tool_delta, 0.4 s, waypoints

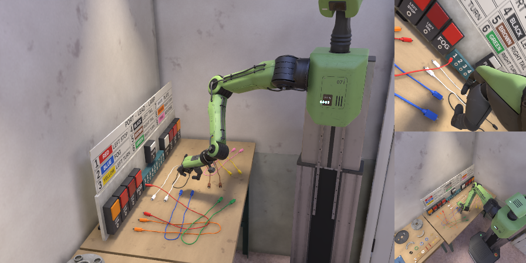R -71 804 1392, -15 94 31, -94 -23 25, 13, tips 17 27 106, 17 67 107, 6 43 74, -10 40 66. Base. Camera 877, -2 39 92, 100 4 0

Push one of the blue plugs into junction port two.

R504476537514503481501t500501500i500500500m500500499r500500500
